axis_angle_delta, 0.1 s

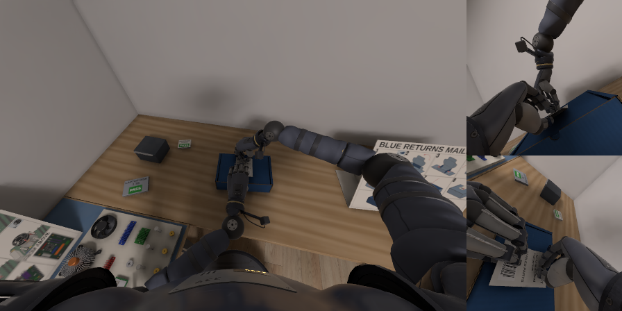R 546 -54 90, -2 -4 -100, 42 91 -5, 6, tips 17 36 123, 21 56 123, 4 57 123, -12 59 122, -28 61 109. L 464 -48 112, 82 -12 -55, -55 7 -83, 21, tips 15 -27 125, 21 -63 125, 4 -63 125, -12 -64 122, -27 -66 109. Base. Head -1 52. Camera 124 -1 664, 61 -1 -79, -1 -100 0

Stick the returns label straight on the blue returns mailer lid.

right position: 0.1 -0.3 -0.7; rotation: -0.96 0.23 -0.16 0.5; gripper: 1.2; thumb: -0.2 -0.2 0.1; index: 0.0 0.5 0.2; middle: 0.0 0.3 0.2; ring: 0.0 0.2 0.0; little: 0.0 0.3 0.0
left position: -1.6 0.1 0.2; rotation: -0.34 0.82 -0.46 0.2; gripper: 2.1; thumb: 0.0 0.0 0.0; index: 0.0 0.0 0.0; middle: 0.0 0.0 0.0; ring: 0.0 0.0 0.0; little: 0.0 0.0 0.0
base: 0.0 0.0 0.0
